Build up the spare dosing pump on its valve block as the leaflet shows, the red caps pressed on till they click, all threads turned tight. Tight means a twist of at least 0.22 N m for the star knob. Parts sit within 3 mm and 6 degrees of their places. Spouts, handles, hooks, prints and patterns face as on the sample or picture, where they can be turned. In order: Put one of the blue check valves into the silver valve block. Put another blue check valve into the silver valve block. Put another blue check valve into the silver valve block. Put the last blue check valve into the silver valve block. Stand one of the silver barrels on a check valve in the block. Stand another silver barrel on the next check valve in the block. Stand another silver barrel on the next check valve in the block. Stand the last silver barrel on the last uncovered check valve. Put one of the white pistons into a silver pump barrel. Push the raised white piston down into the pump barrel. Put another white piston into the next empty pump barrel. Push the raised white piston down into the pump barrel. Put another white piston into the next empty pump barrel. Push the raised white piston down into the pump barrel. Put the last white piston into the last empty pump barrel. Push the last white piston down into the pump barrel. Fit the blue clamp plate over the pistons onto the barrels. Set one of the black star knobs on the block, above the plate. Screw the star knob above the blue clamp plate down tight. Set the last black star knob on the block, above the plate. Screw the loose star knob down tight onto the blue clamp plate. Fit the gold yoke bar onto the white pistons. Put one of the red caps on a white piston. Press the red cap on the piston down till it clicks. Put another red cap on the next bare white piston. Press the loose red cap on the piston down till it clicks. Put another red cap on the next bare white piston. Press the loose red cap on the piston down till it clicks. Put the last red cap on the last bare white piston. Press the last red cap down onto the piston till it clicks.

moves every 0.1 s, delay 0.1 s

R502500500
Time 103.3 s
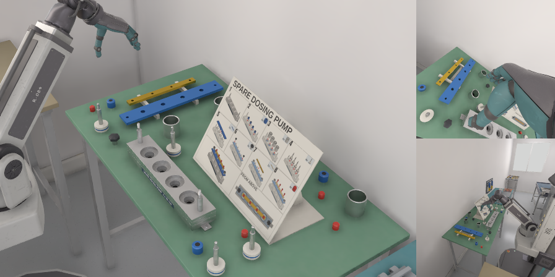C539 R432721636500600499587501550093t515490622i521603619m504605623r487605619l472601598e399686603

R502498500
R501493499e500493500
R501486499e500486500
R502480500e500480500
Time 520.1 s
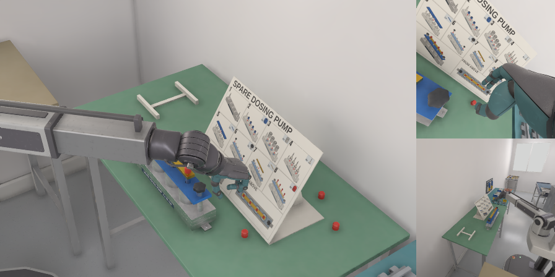C539 R518766526499600500584500554044t515518622i524577623m506577623r491531578l482532570e472716515

R517541492500497500500
R508539497500497500500
R503533500
R500526501
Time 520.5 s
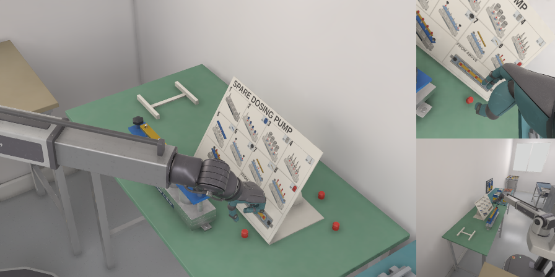C539 R526785522500600501581500558044t515518622i524577623m506577623r491531578l482532570e482733509

R500518501
R500512501
R500506501
hold
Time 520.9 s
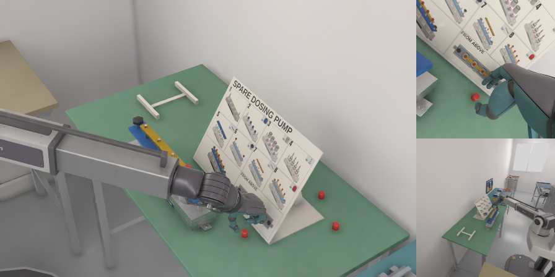C539 R526792522500600501582500558044t515518622i524577623m506577623r491531578l482532570e482738509

hold
R500504501499499500500t500502500i500497500m500498500
R500509501t500506500i500494500m500495500
R500512501500500500500t500509500i500491500m500492500
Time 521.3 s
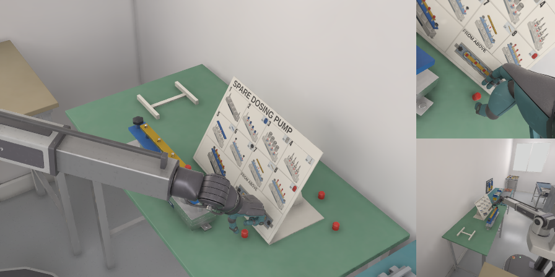C539 R526794522500600500581500559040t515520622i524575623m506575623r491531578l482532570e482740510

R500512500t500511500i500489500m500490500
R500511500t500511500i500489499m500489500
R500510501t500511500i500493499m500489500
R500507501t500504500i500494499m500495500
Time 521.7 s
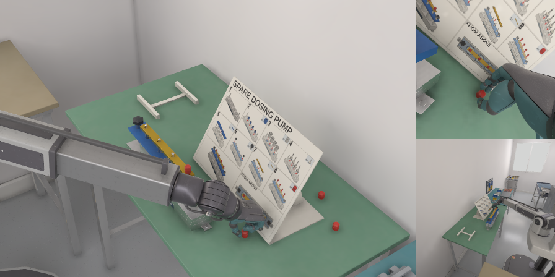C539 R526799522500600500581500558015t515533622i524562623m507562623r491531578l482532570e482744510

R500504501t500499500i500497500m499500500
R500503500t501510496m499495498r500500498l501500499
Rt503522490i498493498m499489495r500499496l501499496
Rt503522490i498493498l502499496
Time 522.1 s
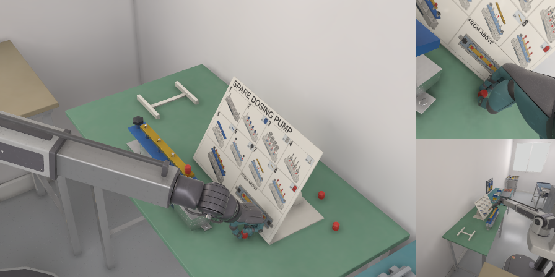C539 R526800522500600500581500558011t515535621i524561623m506561623r491531577l482532569e482745509

Rt502518492i498492497r500499496l502499496
Rt502518493i498489497m500488495r500499496l502499496
Rt501518493m500487495r500499496l501499496
R500499501t501519492i498488497r500499496l501499496
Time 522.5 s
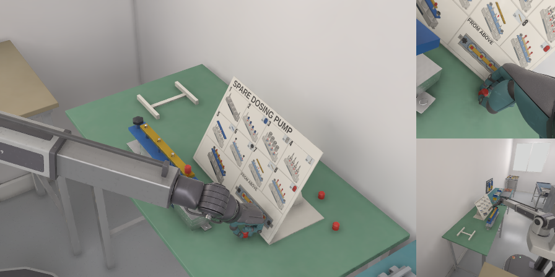C539 R526800522500600500581500558009t516536621i523561622m506560623r492530573l484531563e482745509

R500493501t501520491m500487494r500499496l501499496
R500486502t502521491r500499496
R499476504r500499496l500500498
R497468509500499499500t502522490r500499496
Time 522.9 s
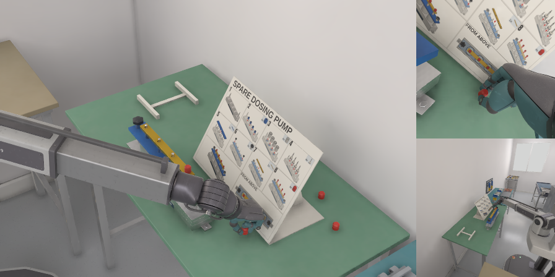C539 R526794523500600500581500558009t515536621i523560622m506560623r492529569l484530559e482740510

R494463520501499499500t502523489i498488496m499487493r500500496l500501499
R489464532501499499500m499486493r500500496l500501499
R484468540501499499500t502524489
R481474544501499499500t502526488i498486496m499485493r500500497
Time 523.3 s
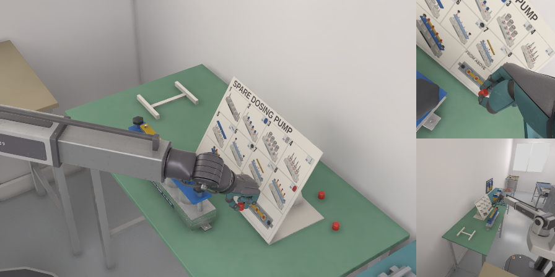C539 R521779535502600501580498560009t515536621i523560622m506560623r492528565l483531557e476727520

R476478544501499499500
R472479543501499499500
R466480538501499499500i498488496
R461481533502499499500t502524489i498489497m499486494
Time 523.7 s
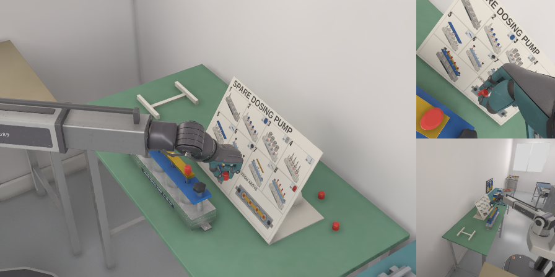C539 R509770553504600502579496561009t515536621i523560622m506560623r492528565l483531557e462720535

R457481526502499499500t502522490i498490497m499487494
R454481521501498499500t502523490i498489497
R455484515501498500500t502522490
R459486511501499500500t501521491i499490497
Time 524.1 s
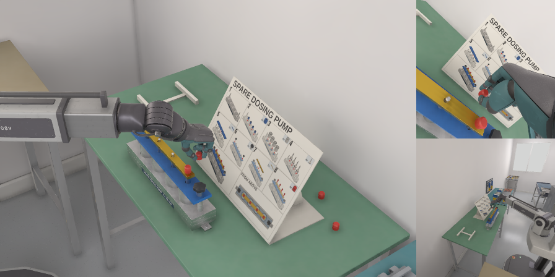C539 R489761563506600504578493562009t515536621i523560622m505559623r492528565l483531557e442713542

R466490507501499500500
R473494504501499500500
R482499503t502519492i498492498m500489495
R490502502t502518493i498493498
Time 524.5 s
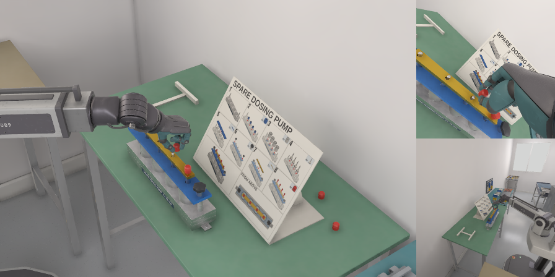C539 R477758565507600505577492563009t514535621i524559622m505560623r492528565l483531557e429712544

R496502501t502516493i498494498m501490495
hold
R501501500t502517493m500490495
Rt502521491i499492497m499488494
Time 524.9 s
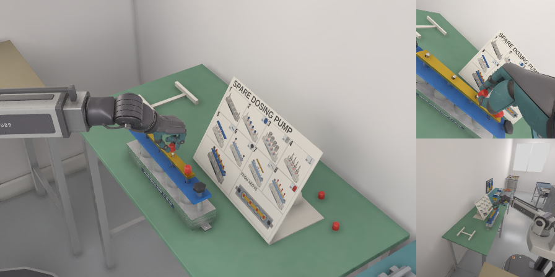C539 R476759565506600505577492563010t514535621i523559622m507560623r492528565l483531557e428712544

Rt503525489i498490497m499486493
Rt503526488i498488496
R501501501t503526488m499485493
R501504502501500501500
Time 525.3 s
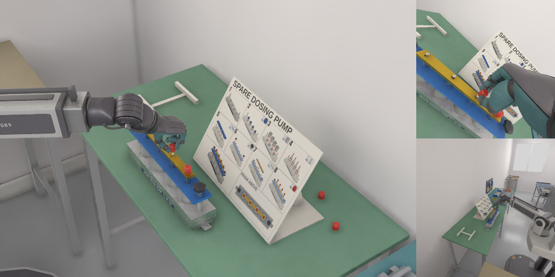C539 R476759565506600505577492563009t514535621i524559622m507560623r492528565l483531557e428712544

R501505502
R501505501
R501505500
R501506500
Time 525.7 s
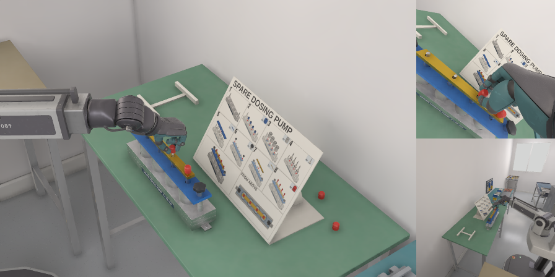C539 R476761566506600506578492563009t514535621i524559622m506559623r492528565l483531557e429714544

R501506500
R500505500
R500505500
R501505501
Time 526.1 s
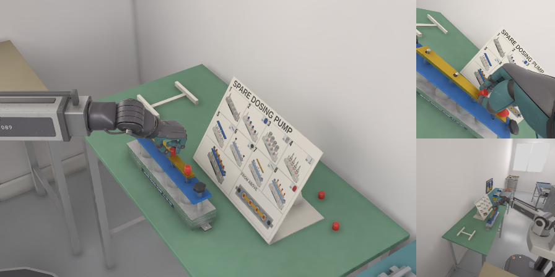C539 R476763565506600506578492563009t514536621i524559622m506559623r492528565l483531557e429716544

R501503501
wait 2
Rt502514495i499494498m500492496r500500499
R501499500t500499500i500499500m500499500r500500501l501500500
Ri500501500m500501500r499500500l500500499
